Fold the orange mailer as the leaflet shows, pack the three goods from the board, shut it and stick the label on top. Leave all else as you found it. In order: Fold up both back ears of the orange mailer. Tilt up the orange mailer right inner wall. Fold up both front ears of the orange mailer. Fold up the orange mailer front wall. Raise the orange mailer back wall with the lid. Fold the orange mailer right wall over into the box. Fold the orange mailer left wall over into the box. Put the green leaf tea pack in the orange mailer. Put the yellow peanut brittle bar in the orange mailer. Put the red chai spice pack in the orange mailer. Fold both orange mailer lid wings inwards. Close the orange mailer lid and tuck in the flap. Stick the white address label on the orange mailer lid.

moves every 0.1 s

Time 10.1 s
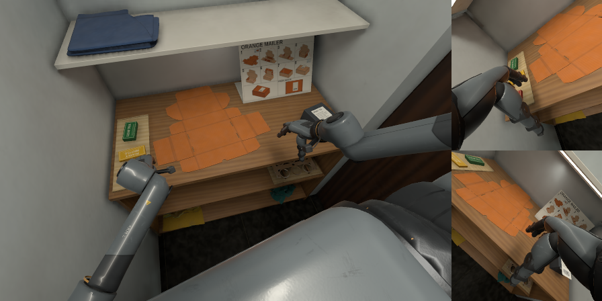C556 R557644353500600500458500591096t517487622i529606624m506607625r482607621e612533286 L433663334499600500542500409096t517513622i529394624m506393625r482393621e426618223 E475556

hold
E510496
E535486
E564475
E585467
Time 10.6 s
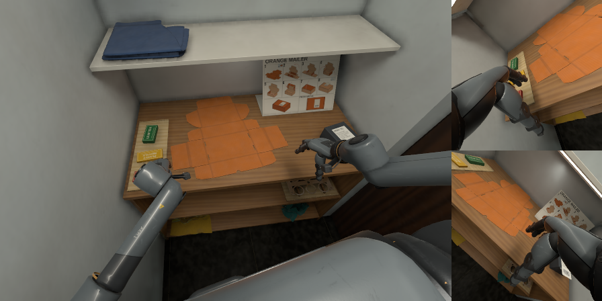C552 R576645341500600500473500596096t517487622i529606624m506607625r482607621e620535266 L451665342499600500527500404096t517513622i529394624m506393625r482393621e426619233 E485552

E585467
E562475
hold
hold
hold
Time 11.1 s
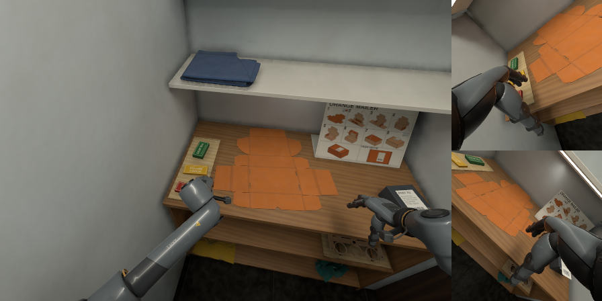C546 R603647316500600500499500600096t517487622i529606624m506607625r482607621e625537232 L482667349499600500500500400096t517513622i529394624m506393625r482393621e430621251 E500546

hold
hold
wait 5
R500499500e498497502 Le500503500
Re498497501
L500499500
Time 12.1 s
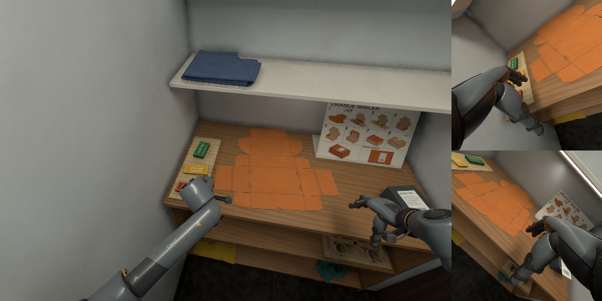C546 R603646315500600500500500600096t517487622i529606624m506607625r482607621e625535232 L482666349499600500500500400096t517513622i529394624m506393625r482393621e430621251 E500546

Re499503496 Le499506501
Re499506493
R501500499e500510489
Re501513486 Le500507501
Re501515484 Le500508501
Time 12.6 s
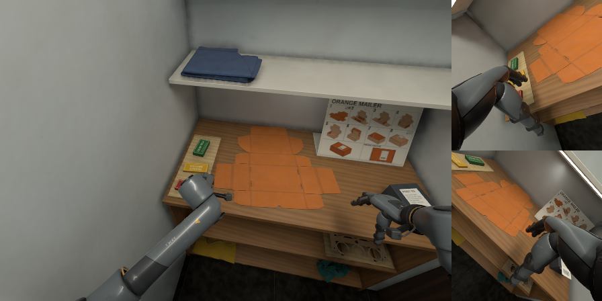C546 R603642315500600500499500600096t517487622i529606623m506607625r482607621e625535227 L482662349499600500500500400096t517513622i529394623m506393625r482393621e430621251 E500546

R500500500e501517484 Le500509501
Re500518484 Le499510502
Re500518485 Le499511502
Re499518485 Le500512502
Re499518486 Le500512502
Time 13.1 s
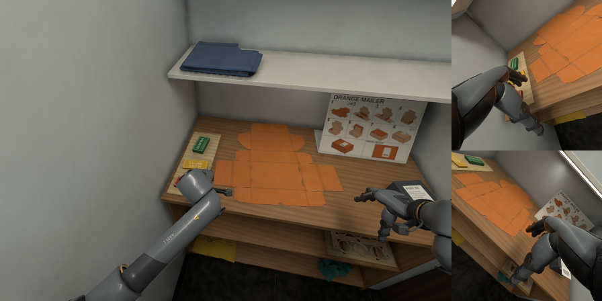C546 R603636315500600500499500600096t517487622i529606623m506607625r482607621e625538219 L482656349499600500500500400096t517513622i529394623m506393625r482393621e430620252 E500546

Re499518487 L499499500e500512502
Re499519487 Le500513503
Re498519488 Le500513503
Re498519489 Le501513504
Re498519490 Le501514504
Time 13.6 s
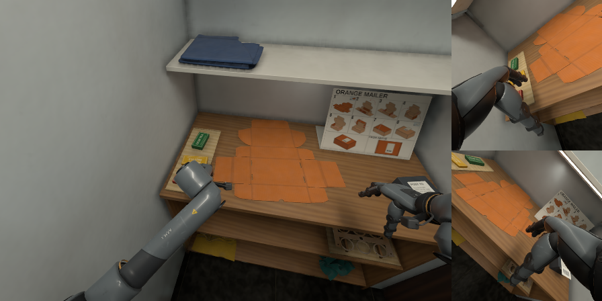C546 R603628315500600500499500600096t517487622i529606623m506607625r482607621e624541212 L482648349499600500500500400096t517513622i529394623m506393625r482393621e430620254 E500546

Re498519490 Le501514504
Re498518491 Le501514504
Re498518492 Le501514505
Re498519492 Le501515505
Re498518493 Le501515505
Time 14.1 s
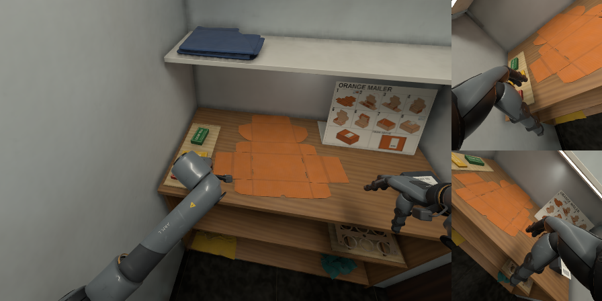C546 R603620315500600500499500600096t517487622i529606623m506607625r482607621e623543207 L482640349499600500500500400096t517513622i529394623m506393625r482393621e430619256 E500546

Re498517494 Le502514505
Re499517495 Le502514505
Re499517495 Le502514506
R500500500e499517496 Le502514506
Re499516496 Le502513506
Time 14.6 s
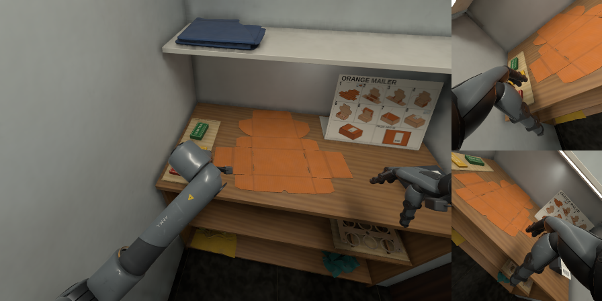C546 R603611315500600500499500600096t517487622i529606623m506607625r482607621e622543204 L482631349499600500500500400096t517513622i529394623m506393625r482393621e431618259 E500546

Re499515497 L500500500e502513506
Re499515497 Le502513506
Re499515498 Le502513506
Re499514498 Le502512506
Re499513498 Le502511506
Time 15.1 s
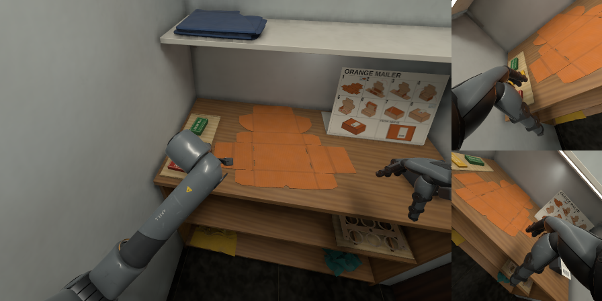C546 R603604315500600500499500600096t517487622i529606623m506607625r482607621e622544203 L482623349499600500500500400096t517513622i529394623m506393625r482393621e432617262 E500546

Re500513499 Le502511506
Re500513499 Le502510506
Re500512499 Le502509505
Re500512500 L500500500e502509505
Re500511500 Le502509505
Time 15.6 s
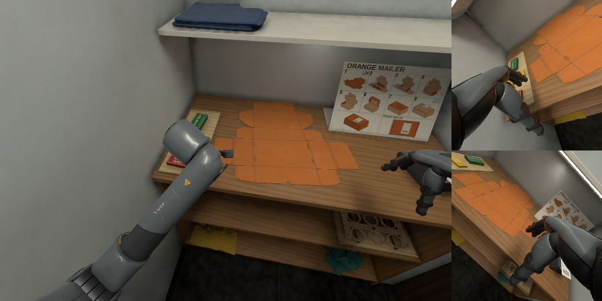C546 R603597315500600500499500600096t517487622i529606623m506607625r482607621e621544202 L482617349499600500501500400096t517513622i529394623m506393625r482393621e434616265 E500546

Re500510500 Le502508505
Re500509500 Le502507504
Re500508500 Le501506504
Re500507500 Le501506503
L499501500
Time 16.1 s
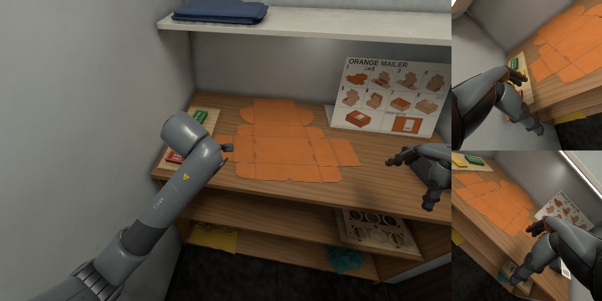C546 R603593315500600500499500600096t517487622i529606623m506607625r482607621e621545202 L482613349499600500501500400096t517513622i529394623m506393625r482393621e435615268 E500546

R500501500e500506500 Le501504502
Re500506501
hold
hold
hold
hold
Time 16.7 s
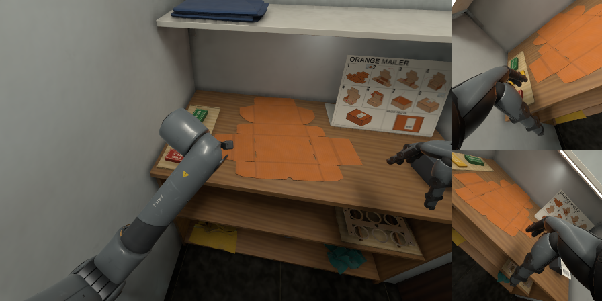C546 R603591315500600500499500600096t517487622i529606623m506607625r482607621e621545202 L482611349499600500501500400096t517513622i529394623m506393625r482393621e435615269 E500546

hold
hold
R501501500e500504500
R503502499e500509498
R505503499e500514500
R506504500500499500500e501516500
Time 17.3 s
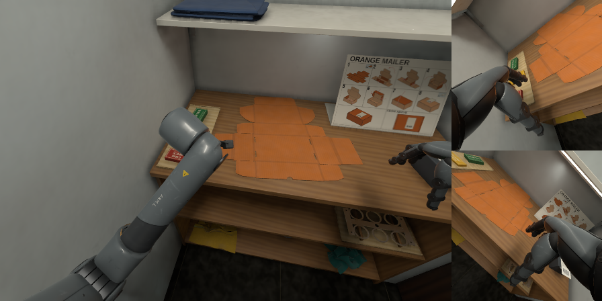C546 R604592315500600500499500600096t517487622i529606623m506607625r482607621e622548201 L482611349499600500501500400096t517513622i529394623m506393625r482393621e435615269 E500546

R506508500500498500500e500521501
R505510501500497501500e500527502
R502513503501496502500e499533504 Le499499499
R499515506500494502500e498537508
R493517508500492502500e497538513
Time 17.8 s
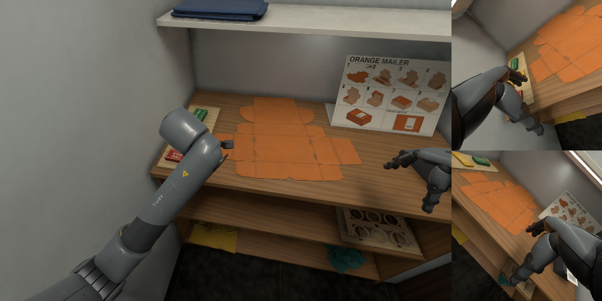C546 R606599317498600501491499600096t517487622i529606623m506607625r482607621e621563204 L482611349499600500501500400096t517513622i529394623m506393625r482393621e435615269 E500546

R486520511500490503500e496540517
R479520515501489503500e494542522
R471518519501486503500e493541528
R464516521501484502500e491538533
R458513522501482502500e489535537
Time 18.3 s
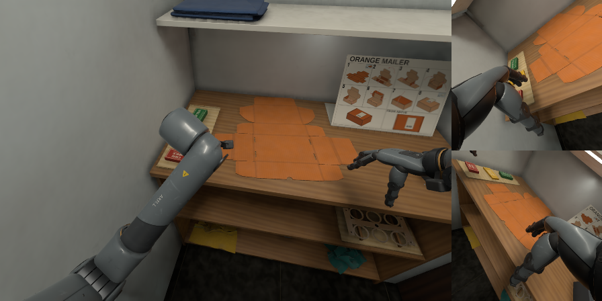C546 R591608326493600500466498594096t517487622i529606623m506607625r482607621e618584217 L482611349499600500501500400096t517513622i529394623m506393625r482393621e435615269 E500546

R453510522502481502500e488532539
R452506521503481501500e487527539
R451503519503480500500e486522539
R453500517503481499500e486516537
R457498514503483499500e486512533
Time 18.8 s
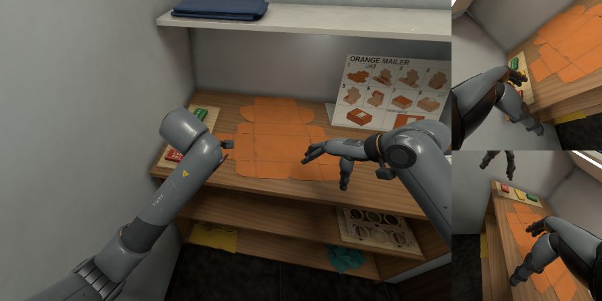C546 R566610337493600502435494576096t517487622i529606623m506607625r482607621e611597238 L482611349499600500501500400096t517513622i529394623m506393625r482393621e435615269 E500546

R463496510503486499500e487509528
R471496507503489499500e490507522
R479497505503492499500e493504516
R487498503502495499500e495502510
hold
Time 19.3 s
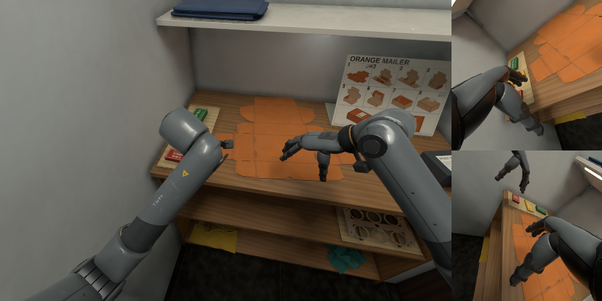C546 R554609340495600505424493564096t517487622i529606623m506607625r482607621e606600249 L482611349499600500501500400096t517513622i529394623m506393625r482393621e435615269 E500546

R498500499500499500500
hold
hold
hold
B501500497
B502500490
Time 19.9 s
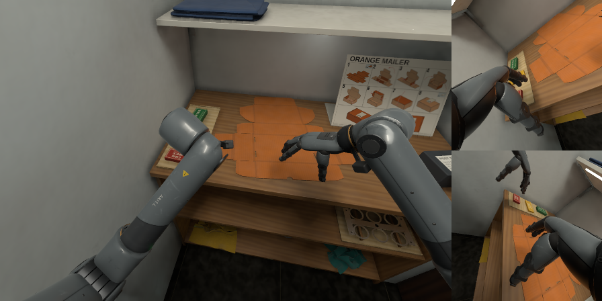C546 R553609340495600504423493564096t517487622i529606623m506607625r482607621e606600249 L482611349499600500501500400096t517513622i529394623m506393625r482393621e435615269 E500546

B503500480
R502500500 L501500500 B504500470
R502500500 B505500461
L502500500500501500500 B507500454
B508500447
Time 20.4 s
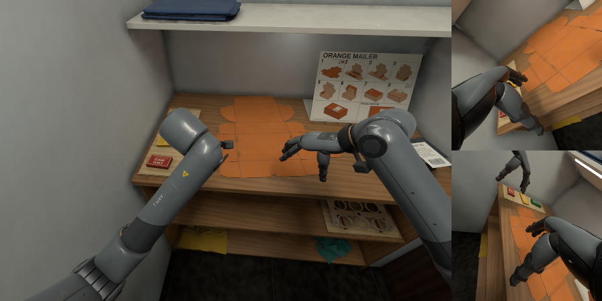C546 R554609340495600504423493564096t517487622i529606623m506607625r482607621e606600249 L482611349499600500500500400096t517513622i529394623m506393625r482393621e435615269 E500546

R500500500 B509499441
B510499434
R501500499 B511499428
B511499425
R501500500 L501499500 B512499421
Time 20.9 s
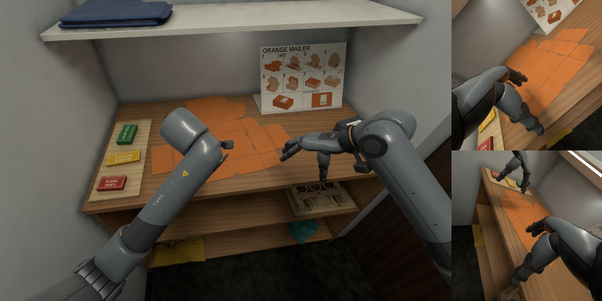C546 R554609340495600504423493564096t517487622i529606623m506607625r482607621e606600249 L482611349499600500500500400096t517513622i529394623m506393625r482393621e435615269 E500546

B512499419
B513499417
B513499415
B513499416
L500500499 B512499417
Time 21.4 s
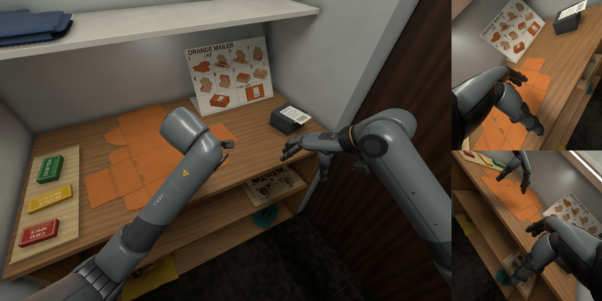C546 R554609340495600504423493564096t517487622i529606623m506607625r482607621e606600249 L483611349499600500500500400096t517513622i529394623m506393625r482393621e435615269 E500546

B512499420
B512499424
B511499428
B510499433
B509499439
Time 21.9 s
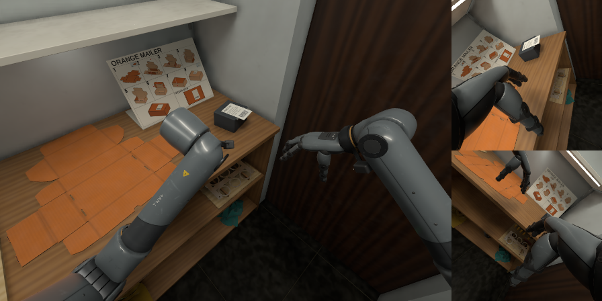C546 R554609340495600504423493564096t517487622i529606623m506607625r482607621e606600249 L483611349499600500500500400096t517513622i529394623m506393625r482393621e435615269 E500546

B508499446
B507499454
B506499461
R498499500 L498500500 B505499469
B504499478
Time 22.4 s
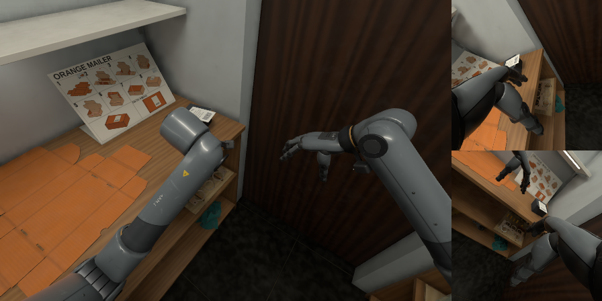C546 R554609340495600504423493564096t517487622i529606623m506607625r482607621e606600249 L482611349499600500500500400096t517513622i529394623m506393625r482393621e435615269 E500546

B502500487
R499500500 B502500494
L499500499 B508499498
B520499497
B533499496
